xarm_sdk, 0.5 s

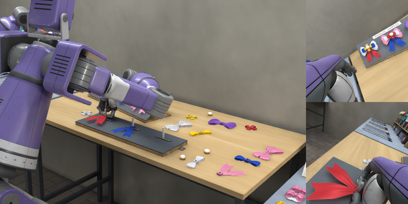R 424 38 26, -22 0 -97, 2 100 0, 5, tips 17 31 106, 18 59 108, 6 44 72, -10 40 65. L 388 381 249, 0 0 -100, -100 0 0, 96, tips 15 12 123, 21 -106 124, 4 -106 125, -13 -107 122. Base. Camera -835 -1191 690, 75 58 -32, 62 -79 3
right.set_servo_cartesian([424.3, 38.2, 26.1, -179.9, -12.9, 179.0])
right.set_gripper_position(46)
right.move_thumb(17.1, 31.2, 106.3)
right.move_index(18.2, 59.2, 107.6)
right.move_middle(5.9, 43.6, 72.3)
right.move_ring(-10.0, 39.9, 64.7)
left.set_servo_cartesian([387.6, 380.8, 249.3, 180.0, 0.0, -90.0])
left.set_gripper_position(850)
left.move_thumb(15.0, 12.0, 123.1)
left.move_index(21.1, -105.7, 124.2)
left.move_middle(4.0, -106.2, 125.3)
left.move_ring(-12.6, -106.9, 121.5)
base.move(0.0, 0.0, 0.0)

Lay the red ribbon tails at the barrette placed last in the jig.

right.set_servo_cartesian([424.3, 38.2, 21.2, -179.9, -12.9, 178.9])
right.set_gripper_position(88)
right.move_thumb(17.1, 27.7, 106.3)
right.move_index(18.2, 62.7, 107.6)
right.move_middle(5.8, 43.6, 72.3)
right.move_ring(-10.0, 40.7, 65.0)
left.set_servo_cartesian([387.5, 380.8, 249.3, 180.0, 0.0, -90.0])
